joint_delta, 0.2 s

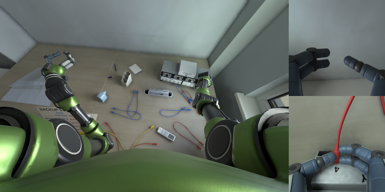R joints 27 40 37 -42 -63 -90, 621 -568 780, 11 -3 -99, 17 98 -1, 3, tips 0 -9 126, 12 11 131, -12 10 131. L joints 35 0 140 0 -40 -90, 540 432 1281, 99 -10 13, 8 99 11, 25, tips 0 21 129, 12 -21 131, -12 -20 131. Torso joints 639. Base. Head 0 62. Camera 95 1 1626, 47 0 -88, 0 -100 0

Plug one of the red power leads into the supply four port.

R499527451492519520497t500512493i500486493m500488493 L496502498494500503500t500500500i500500500m500500500 B500500500 E500500
